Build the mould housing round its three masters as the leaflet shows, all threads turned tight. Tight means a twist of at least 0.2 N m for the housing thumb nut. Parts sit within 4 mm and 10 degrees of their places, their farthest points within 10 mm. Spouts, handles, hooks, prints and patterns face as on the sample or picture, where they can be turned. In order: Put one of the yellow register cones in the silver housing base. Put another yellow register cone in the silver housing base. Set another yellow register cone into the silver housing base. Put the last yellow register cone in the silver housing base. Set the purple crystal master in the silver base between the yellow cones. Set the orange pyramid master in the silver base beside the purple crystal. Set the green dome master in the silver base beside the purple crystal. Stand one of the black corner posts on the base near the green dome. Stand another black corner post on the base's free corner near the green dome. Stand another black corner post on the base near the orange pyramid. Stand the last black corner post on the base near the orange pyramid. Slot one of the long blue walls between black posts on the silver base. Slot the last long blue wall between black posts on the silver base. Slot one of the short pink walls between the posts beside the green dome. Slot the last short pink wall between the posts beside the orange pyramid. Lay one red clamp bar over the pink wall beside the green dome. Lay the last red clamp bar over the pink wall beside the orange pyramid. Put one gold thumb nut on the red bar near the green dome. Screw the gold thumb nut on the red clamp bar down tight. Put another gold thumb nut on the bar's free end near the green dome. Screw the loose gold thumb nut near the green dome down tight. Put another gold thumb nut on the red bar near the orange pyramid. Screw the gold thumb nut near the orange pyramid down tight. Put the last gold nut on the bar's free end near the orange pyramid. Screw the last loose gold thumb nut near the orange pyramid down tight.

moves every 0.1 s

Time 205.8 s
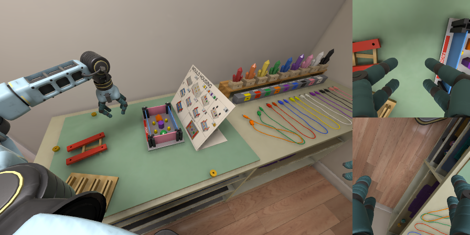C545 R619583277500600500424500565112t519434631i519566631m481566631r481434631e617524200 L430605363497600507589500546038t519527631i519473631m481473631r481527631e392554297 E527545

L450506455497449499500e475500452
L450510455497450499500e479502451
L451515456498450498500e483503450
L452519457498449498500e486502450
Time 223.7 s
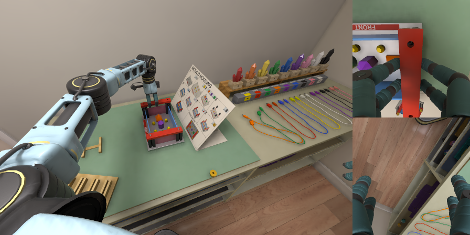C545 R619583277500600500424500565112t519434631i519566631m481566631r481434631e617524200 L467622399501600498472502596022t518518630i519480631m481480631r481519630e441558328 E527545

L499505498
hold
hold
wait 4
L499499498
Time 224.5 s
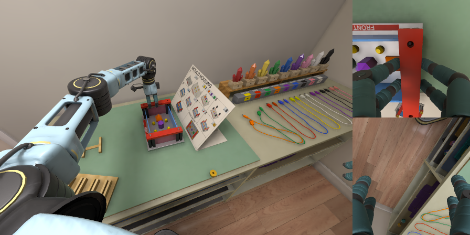C545 R619583277500600500424500565112t519434631i519566631m481566631r481434631e617524200 L467623399502600498472502596022t518518630i519480631m481480631r481519630e441559328 E527545

hold
hold
hold
L500501498
L500503498
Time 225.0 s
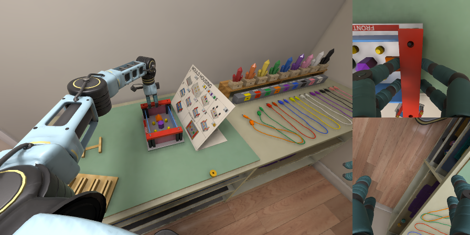C545 R619583277500600500424500565112t519434631i519566631m481566631r481434631e617524200 L467624399502600498472502596022t518518630i519480631m481480631r481519630e441559328 E527545

L500504498
L500504498
L500505498
L500505498
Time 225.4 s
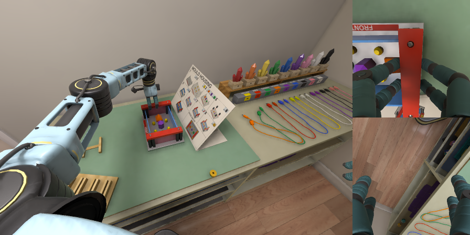C545 R619583277500600500424500565112t519434631i519566631m481566631r481434631e617524200 L467626399502600498472502596022t518518630i519480631m481480631r481519630e441560328 E527545

L499504498
L499502499
hold
hold
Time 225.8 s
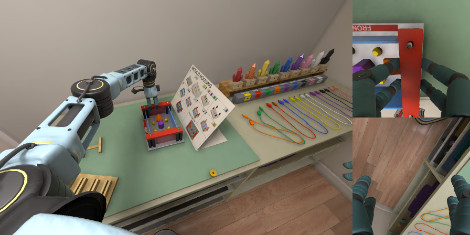C545 R619583277500600500424500565112t519434631i519566631m481566631r481434631e617524200 L467627399502600498472502596022t518518630i519480631m481480631r481519630e442561328 E527545

L500499498
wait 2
Lt500486495i500524489m500525488r500478490
Lt500495498i500509497m500509497r500492497
Lt500501500i500499500m500499500r500501500
Lt500503500i500497500m500497500r500503500
Lt500504500i500495500m500495500r500505500
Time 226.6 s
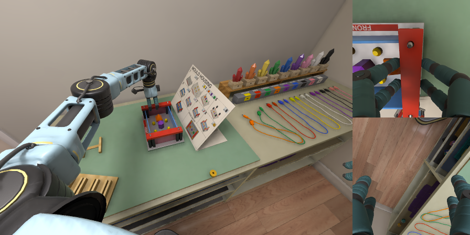C545 R619583277500600500424500565112t519434631i519566631m481566631r481434631e617524200 L467627399502600498472502596028t518521631i519477631m481477631r481522631e442561328 E527545

Lt500507500i500494500m500494500r500507500
Li500496500r500505500
Lt500503500m500498500
L500498498500501500500
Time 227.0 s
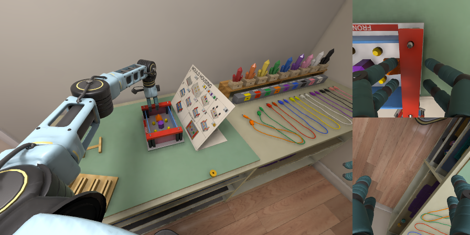C545 R619583277500600500424500565112t519434631i519566631m481566631r481434631e617524200 L467627399502600498472502596038t518527631i519473631m481473631r481527631e442561328 E527545

L500489497
L503478495
L512470484500502500500
L523467471500503500500
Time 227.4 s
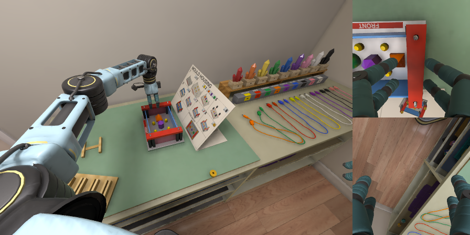C545 R619583277500600500424500565112t519434631i519566631m481566631r481434631e617524200 L470620396501600499474502597038t518527631i519473631m481473631r481527631e439558327 E527545

L531471460500504500500
L536478454500505500500
L538484452500505500500
L539489452499505500500
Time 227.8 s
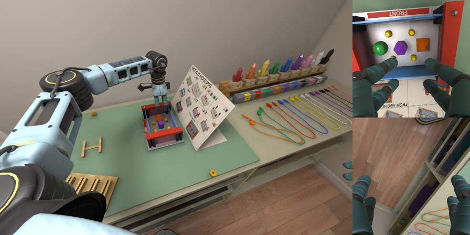C545 R619583277500600500424500565112t519434631i519566631m481566631r481434631e617524200 L481613383501600500479500598038t518527631i519473631m481473631r481527631e430553326 E527545

L540492452499504499500e502493501
L541495452499504499500
L541497451499504500500
L540498451499505500500
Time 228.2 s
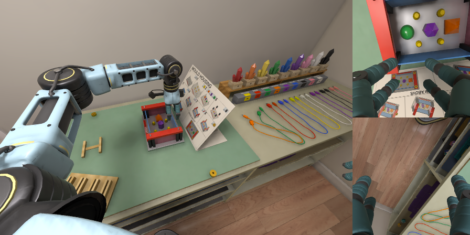C545 R619583277500600500424500565112t519434631i519566631m481566631r481434631e617524200 L496611367501600500484500599038t518527631i519473631m481473631r481527631e430551326 E527545

L541500451499505500500
L541502451499505499500
L541505451500505500500
L540506451500504500500
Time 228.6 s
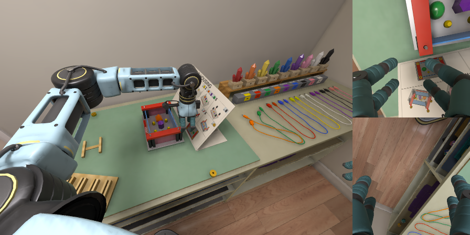C545 R619583277500600500424500565112t519434631i519566631m481566631r481434631e617524200 L510611350501600500490500599038t518527631i519473631m481473631r481527631e437552327 E527545

L539508452500504500500
L539510452499504499500
L538513453499505499500e536504502
L538516454500505499500e539505500
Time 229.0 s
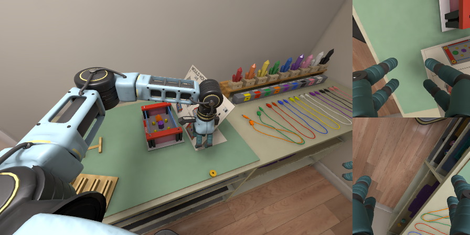C545 R619584277500600500424500565112t519434631i519566631m481566631r481434631e617524200 L525615333500600500495500600038t518527631i519473631m481473631r481527631e448553329 E527545

L537519455500505500500e541507498
L536524457500504500500e542512495
L532531461500504499500e540517493
L527537466500504499500e534518492
